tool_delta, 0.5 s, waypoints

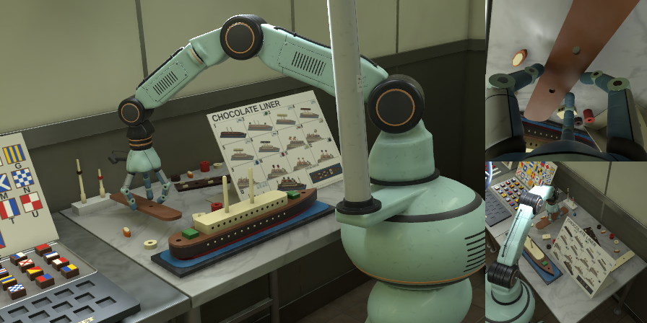R -288 548 1446, 1 100 1, 74 -2 68, 56, tips 0 -46 146, 23 21 144, -23 21 144. Base. Camera 1430, -2 30 95, 100 6 0

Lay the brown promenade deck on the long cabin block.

R447527411500502436485t500519496i495488497m506489496
